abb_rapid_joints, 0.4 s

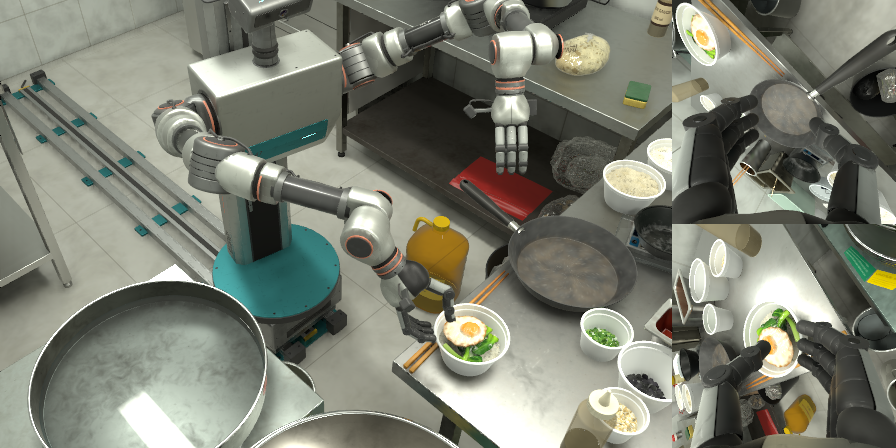R joints 113 10 -116 56 117 -46 153, 855 -69 131, 53 38 -76, -20 -81 -55, 30, tips 0 -25 145, 23 22 146, 0 23 146, -23 23 147. L joints 135 43 -121 76 -63 74 166, 653 275 234, 41 -16 -90, -66 63 -41, 59, tips 0 39 145, 23 -38 147, 0 -38 147, -23 -38 147. Torso joints 460. Base. Camera 1412 -644 1139, -61 38 -69, 53 85 0
T_ROB_R: MoveAbsJ [112.9,10.2,-115.6,56.3,116.5,-45.6,152.8], vmax, fine, tool0;
T_ROB_R: g_MoveTo 30.0;
T_ROB_R: Set_thumb [0.0,-24.7,145.0];
T_ROB_R: Set_index [23.0,22.5,146.3];
T_ROB_R: Set_middle [0.0,23.0,146.5];
T_ROB_R: Set_ring [-23.0,23.0,146.7];
T_ROB_L: MoveAbsJ [135.2,42.8,-120.6,76.4,-63.0,74.3,165.9], vmax, fine, tool0;
T_ROB_L: g_MoveTo 59.1;
T_ROB_L: Set_thumb [0.0,39.2,145.1];
T_ROB_L: Set_index [23.0,-37.6,146.6];
T_ROB_L: Set_middle [0.0,-37.5,146.9];
T_ROB_L: Set_ring [-23.0,-37.8,146.6];
Set_torso [459.8];
Set_base [0.0,0.0,0.0];

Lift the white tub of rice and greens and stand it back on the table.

T_ROB_R: MoveAbsJ [126.5,16.4,-124.0,77.2,110.1,-40.5,162.2], vmax, fine, tool0;
T_ROB_R: Set_thumb [0.0,-25.0,144.9];
T_ROB_R: Set_index [23.0,22.0,146.6];
T_ROB_R: Set_middle [0.0,23.1,146.4];
T_ROB_R: Set_ring [-23.0,22.5,146.6];
T_ROB_L: MoveAbsJ [135.2,42.7,-120.6,76.4,-63.0,74.3,165.9], vmax, fine, tool0;
T_ROB_L: g_MoveTo 59.5;
T_ROB_L: Set_thumb [0.0,39.3,145.0];
T_ROB_L: Set_index [23.0,-38.0,146.6];
T_ROB_L: Set_middle [0.0,-37.9,147.0];
T_ROB_L: Set_ring [-23.0,-38.1,146.6];
Set_base [0.0,-0.1,0.0];
